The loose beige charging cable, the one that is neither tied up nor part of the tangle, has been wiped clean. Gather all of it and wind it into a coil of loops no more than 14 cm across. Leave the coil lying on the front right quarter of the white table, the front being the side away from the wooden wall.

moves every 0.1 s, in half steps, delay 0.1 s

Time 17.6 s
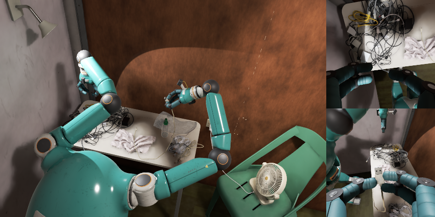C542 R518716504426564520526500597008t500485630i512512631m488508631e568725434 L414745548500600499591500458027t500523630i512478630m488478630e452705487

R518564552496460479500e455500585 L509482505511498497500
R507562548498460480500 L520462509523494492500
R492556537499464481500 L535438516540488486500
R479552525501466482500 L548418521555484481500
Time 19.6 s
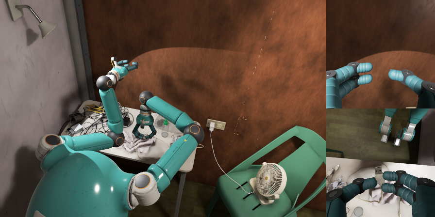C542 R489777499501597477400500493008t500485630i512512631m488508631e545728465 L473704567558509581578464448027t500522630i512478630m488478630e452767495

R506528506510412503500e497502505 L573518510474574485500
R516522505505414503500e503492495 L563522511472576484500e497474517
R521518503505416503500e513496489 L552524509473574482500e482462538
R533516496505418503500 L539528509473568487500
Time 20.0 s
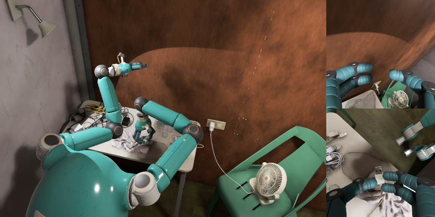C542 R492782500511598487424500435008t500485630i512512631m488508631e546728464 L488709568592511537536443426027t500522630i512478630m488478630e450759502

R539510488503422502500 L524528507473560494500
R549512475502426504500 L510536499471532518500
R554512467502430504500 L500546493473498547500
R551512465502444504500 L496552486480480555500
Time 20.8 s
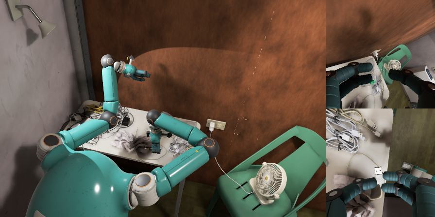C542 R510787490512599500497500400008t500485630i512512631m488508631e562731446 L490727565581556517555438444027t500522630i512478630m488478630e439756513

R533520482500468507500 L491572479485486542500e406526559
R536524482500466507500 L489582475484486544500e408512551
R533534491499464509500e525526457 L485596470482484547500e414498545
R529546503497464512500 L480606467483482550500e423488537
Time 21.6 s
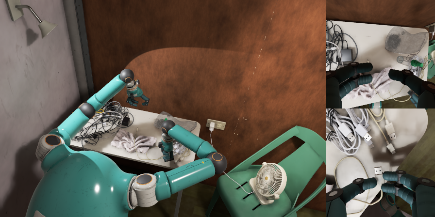C542 R519805492500600500543500410008t500485630i512512631m488508631e569741436 L480770551520597512595483475027t500522630i512478630m488478630e410756529

R495538529500488500500 L478582471488488532500e491492504
R495526520500492500500 L483556481491492523500e496494502
R497514512 L490530490495496513500e502496501
R500504504
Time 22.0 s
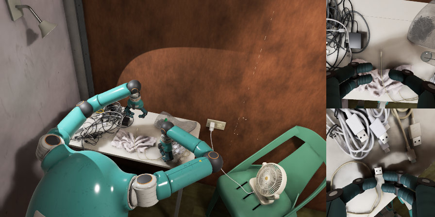C542 R519811497500600500549500413008t500485630i512512631m488508631e567745441 L476783546501600506598500482027t500522630i512478630m488478630e408755529

hold
hold
R504496500
R509492501
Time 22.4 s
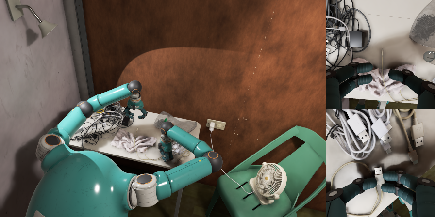C542 R519810497500600500549500413008t500485630i512512631m488508631e567745441 L476783546501600505598500482027t500522630i512478630m488478630e408755529

R513488505
R513486510
R509488517500502500500
R501494522500504500500
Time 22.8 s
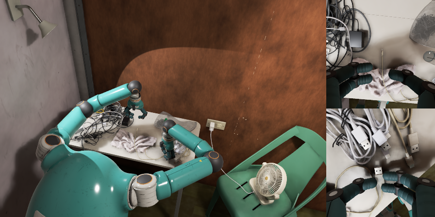C542 R521808499500600500548500412008t500485630i512512631m488508631e567744440 L476783546501600505598500482027t500522630i512478630m488478630e408755529

R493502519500504500500
R489510515
R490512510501502498500
R493510505
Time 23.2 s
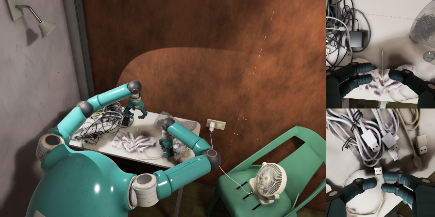C542 R520809503500600500546500411008t500485630i512512631m488508631e565745444 L476783546501600505598500482027t500522630i512478630m488478630e408755529

R495506501500500500500t500504497i500497497m500499498
Rt500497499i500504499m500507500
Rt500493500i500509499m500512500
Rt500492501i500509500m500512501
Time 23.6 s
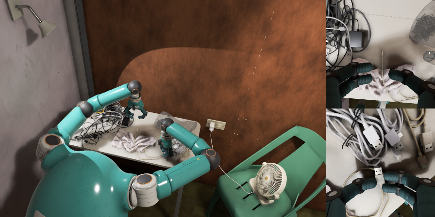C542 R519810503500600500546500411014t500483629i512515630m488513630e564746444 L476783546501600505598500481027t500522630i512478630m488478630e408755529

Rm500508500
Rt500498500
Ri500501500m500501500
hold
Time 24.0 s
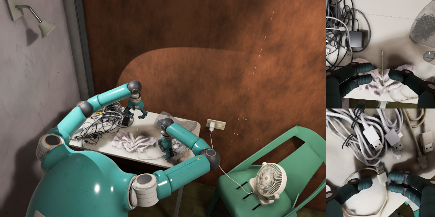C542 R519810503500600500546500411027t500477629i512521631m488521630e565746444 L476783546501600505598500482027t500522630i512478630m488478630e408755529

hold
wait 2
R502498501 L500502500
R502482501 L502508501498498499500
R500462500500502500500 L503514502e495496501
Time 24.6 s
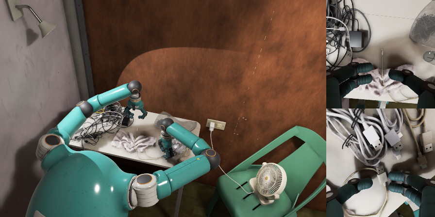C542 R519809503500600500546500411026t500478629i512521631m488521631e565745444 L476783546501600505598500482027t500522630i512478630m488478630e408755529

R504438498500508500500 L502522504497498501500e491488504
R514420492500516500500 L503528506497496501500e491490504
R536406482500530500500 L505538507496494500500e495498501
R558400471499544502500 L504542509496494500500e500506500
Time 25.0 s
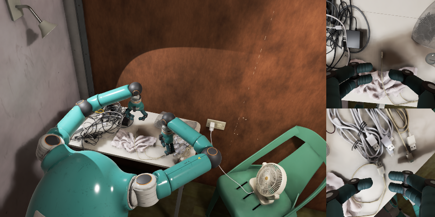C542 R521795502500600501538500408026t500478629i512521631m488521631e566737440 L476789547501600503599500484027t500522630i512478630m488478630e407753530

R576408461499556502500 L503546506495494501500e499516497
R587422453498564499500 L502546504496496500500
R598434450498566499500 L502546504
R602446448500562500500 L501546503500498500500
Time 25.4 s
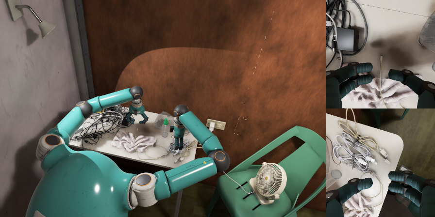C542 R538776493500600501496501400026t500478629i512521631m488521631e572728425 L477799549501600500599499488027t500522630i512478630m488478630e407758529

R596464449500554500500 L502542501
R583478456498542499500 L502534501500500500500
R563488467498530499500e503486455 L502526501
R543494478500520500500 L500518500
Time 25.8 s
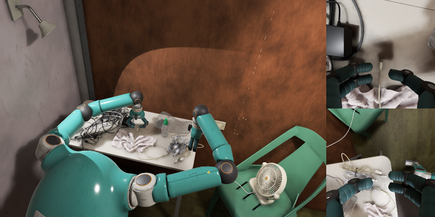C542 R557769483500600500460500408026t500478629i512521631m488521631e574725411 L477807549500600500599500489027t500522630i512478630m488478630e407761528

R522498490500510500500
L500502500
hold
hold
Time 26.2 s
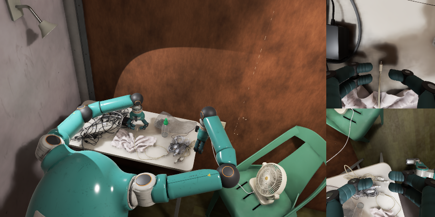C542 R562769481500600500454500411026t500478629i512521631m488521631e574725409 L477809549500600500599500488027t500522630i512478630m488478630e407762528

L500500500
R500500500 L500504500
L499508502
L501512503
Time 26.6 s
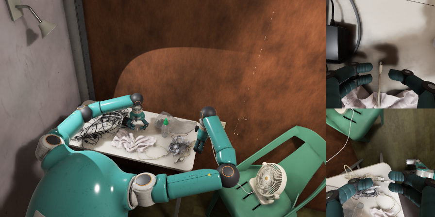C542 R561769481500600500454500411026t500478629i512521631m488521631e574725409 L477809549500600500599500488027t500522630i512478630m488478630e407762528

L501512503
L500510500
L500510500
L500510500
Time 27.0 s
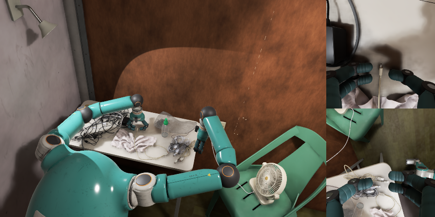C542 R561769481500600500454500411026t500478629i512521631m488521631e574725409 L477812549500600500599500488027t500522630i512478630m488478630e407764528

L500510500
L500512500
L500512500
L500500500i500501500m500501500
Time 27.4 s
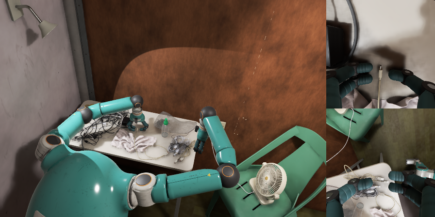C542 R561769481500600500454500411026t500478629i512521631m488521631e574725409 L478813549501600500599499488027t500522629i512479630m488479630e407764527

Lt500498499i500503500m500502500
Lt500495498i500504499m500504499
Li500504499m500504499
Lt500496499
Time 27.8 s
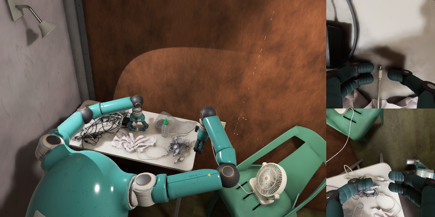C542 R561769481500600500454500411026t500478629i512521631m488521631e574725409 L477813549500600500599500488020t500518628i512482629m488482629e407764527

hold
Lt500498502i500503501m500503501
Li500503501
Lt500498501i500503501m500503501
Lt500497501i500504501m500504501
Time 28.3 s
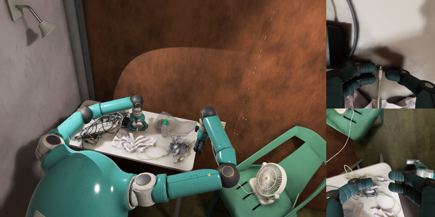C542 R562769481500600500454500411026t500478629i512521631m488521631e574725409 L478813549500600500599500488014t500516629i512485630m488485630e407764527

Lt500496500i500504500m500504500
Li500505500m500505500
Lt500496500i500505500m500505500
Li500505500m500505500
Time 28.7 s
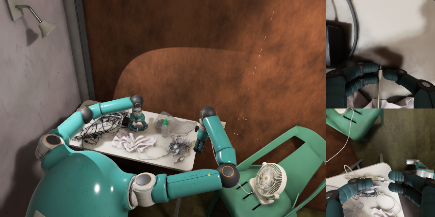C542 R562769481500600500454500411026t500478629i512521631m488521631e574725409 L478813549500600500599500488006t500512629i512490630m488490630e407764527

Lt500501500i500505500m500505500
Lt500500499i500501499m500500499
Lt500496497i500503498m500503498
Lt500492496i500505497m500504497
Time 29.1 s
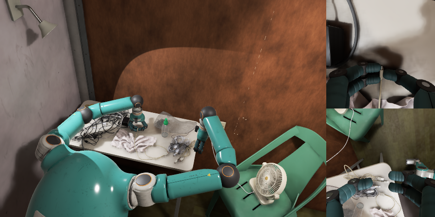C542 R561769481500600500454500411026t500478629i512521631m488521631e574725409 L477813549500600500599500488003t500512629i512492631m488492630e407764527

L500500500
hold
hold
L496490500500504500500m500505498
L493478500500510500500
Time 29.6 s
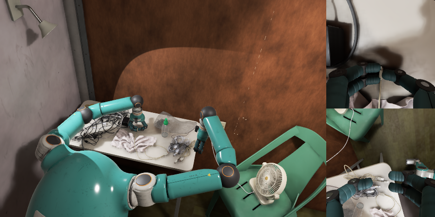C542 R562769481500600500454500411026t500478629i512521631m488521631e574725409 L477813549500600500599500488001t500510629i512492630m488492630e406764528

L491462499500516500500
L489448496500524500500
L489434491504532500500
L494426487511536497500
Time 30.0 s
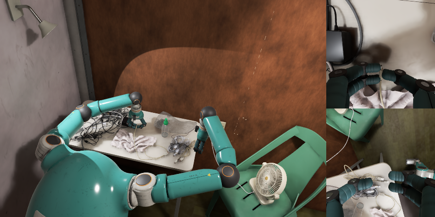C542 R562769481500600500454500411026t500478629i512521631m488521631e574725409 L475803549501600500596500474001t500510629i512492630m488493630e404759529

L499422481516538493500e479450513
L508418474519542490500e477440512
L523420465520544489500e492448507
L538426458519544488500e506462501
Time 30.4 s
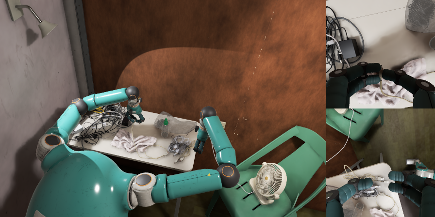C542 R561769481500600500454500411026t500478629i512521631m488521631e574725409 L476786544508599512584500446001t500510629i512492630m488493630e400748531

L554432450514544487500
L567438444512544486500
L576446440510546487500
L582452441507548488500
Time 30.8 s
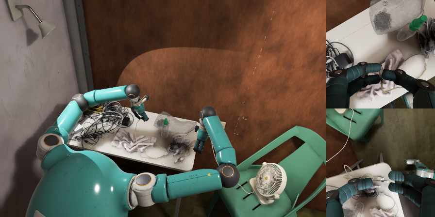C542 R561769481500600500454500411026t500478629i512521631m488521631e574725409 L489772533523596518562500422001t500510629i512492630m488493630e408743530

L585458445504554489500
L583464449504560489500
L576468456503566490500
L569472464502572492500
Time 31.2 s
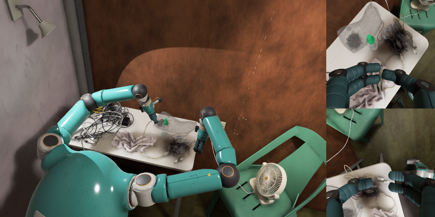C542 R562769481500600500454500411026t500478629i512521631m488521631e574725409 L507763522537593509524500403001t500510629i512492630m488493630e420740526

L563482472500580493500e545490478
L553488476499584495500e552484475
L545494478499588497500
L537502475502590501500
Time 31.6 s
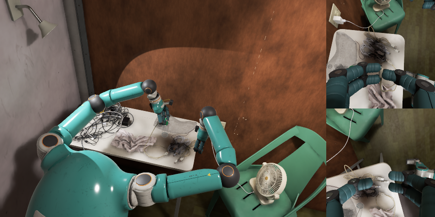C542 R561769481500600500454500411026t500478629i512521631m488521631e574725409 L520759515539591485466499406001t500510629i512492630m488493630e432737520

L527510469504588500500
L518522464506586501500
L510530459512580500500
L504536454517578498500
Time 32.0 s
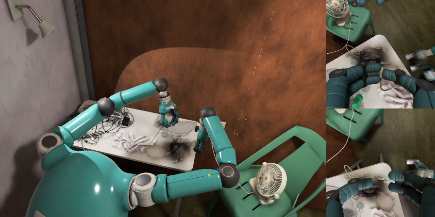C542 R561769481500600500454500411026t500478629i512521631m488521631e574725409 L525762507522592467416501446001t500510629i512492630m488493630e445734509

L496542451519578499500
L491546451518580501500
L489546452516582505500
L488544456515584506500e525504466
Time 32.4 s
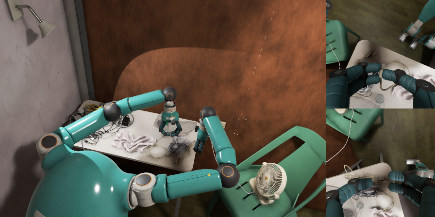C542 R562769481500600500454500411026t500478629i512521631m488521631e574725409 L524772497504596472400505502001t500510629i512492630m488493630e451736503

L488540461512584503500e521502475
L488536470511586502500e514502480
L486534480508586498500e506500494
L484532488507584495500e491500511
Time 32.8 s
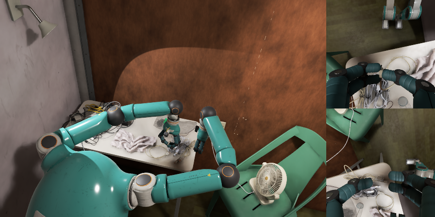C542 R561769481500600500454500411026t500478629i512521631m488521631e574725409 L521780489488598484421500561001t500510629i512492630m488493630e454737499

L478532501506580494500e482502524
L472532512504576493500e473506535
L464534526502568492500e455514550
L457538538502560489500e444522560
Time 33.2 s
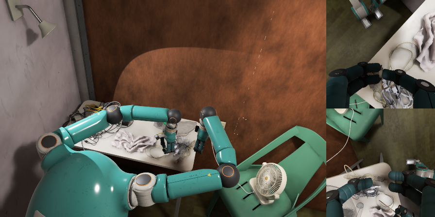C542 R562769481500600500454500411026t500478629i512521631m488521631e574725409 L515787490487599496468500595001t500510629i512492630m488493630e448738506

L449540549502552489500
L445540556500544488500
L444540557498536487500
L446542557500530488500
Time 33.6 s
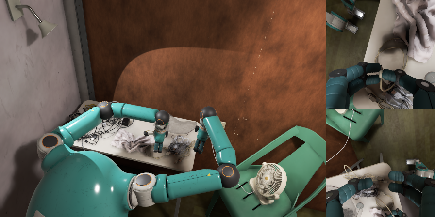C542 R562769481500600500454500411026t500478629i512521631m488521631e574725409 L505796501496600500505500600001t500510629i512492630m488493630e432745520

L456542548500526493500
L467538537498524499500
L481534521499522502500
L495530504500520500500
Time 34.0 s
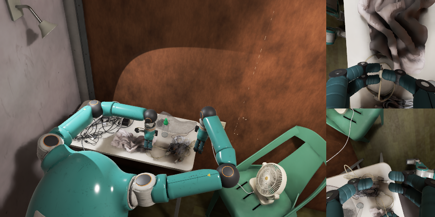C542 R562769481500600500454500411026t500478629i512521631m488521631e574725409 L496805511500600500524500597001t500510629i512492630m488493630e422750525

L508524491500520500500
L516516480502518501500
L522510474502514501500
L523506472500512500500
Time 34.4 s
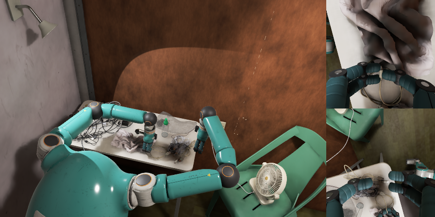C542 R561769481500600500454500411026t500478629i512521631m488521631e574725409 L498809508500600500537500593001t500510629i512492630m488493630e426752523

L520510477500510500500e521500487
L513514485500506500500e515502490
L507510492t500497498i500502498m500501498e505504496
Lt500504500i500495500m500494500e500502500
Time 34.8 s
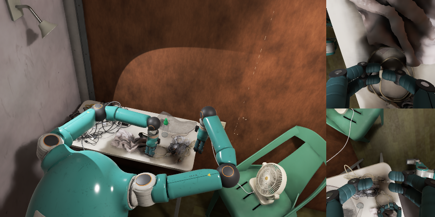C542 R562769481500600500454500411026t500478629i512521631m488521631e574725409 L501812504500600500543500590001t500510629i512492630m488493630e429753521

L500500500t500508501i500490500m500490500
Lt500509502i500490501m500490501
Lt500506500i500493500
Lt500502500i500497500m500497500
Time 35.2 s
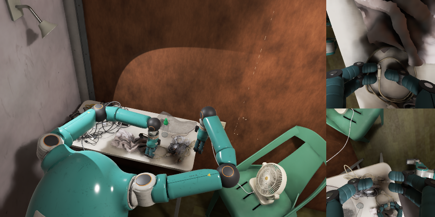C542 R562769481500600500454500411026t500478629i512521631m488521631e574725409 L502812504500600500543500590018t500518630i512484631m488484630e429752521

L500500500
L500498500
L500486500
L500470500
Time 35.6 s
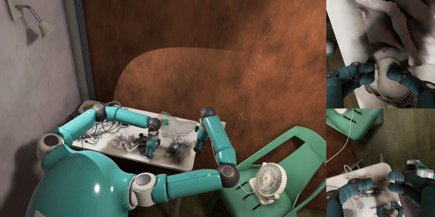C542 R562769481500600500454500411026t500478629i512521631m488521631e574725409 L502811504500600500543500590020t500519630i512482631m488482630e429752521

L500452500
L500442500
L500458500
hold
